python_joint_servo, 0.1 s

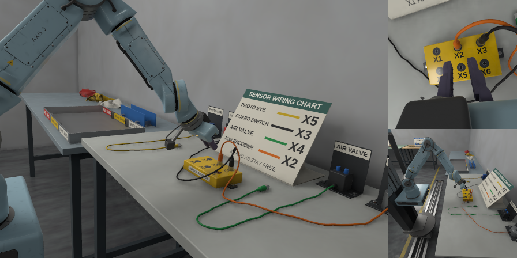R joints -23 37 -33 113 114 22 -115, 653 -7 104, 67 0 -75, -1 -100 -1, 22. Torso joints 523. Base. Camera 110 -685 351, 57 79 -23, 82 -57 7
arm.servo_j([-0.409, 0.646, -0.575, 1.976, 1.983, 0.381, -2.006])
arm.gripper.move(0.022)
torso.move(0.523)
base.move(0.000, 0.000, 0.000)

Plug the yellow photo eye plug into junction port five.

arm.servo_j([-0.447, 0.544, -0.550, 2.037, 2.005, 0.290, -1.853])
arm.gripper.move(0.032)
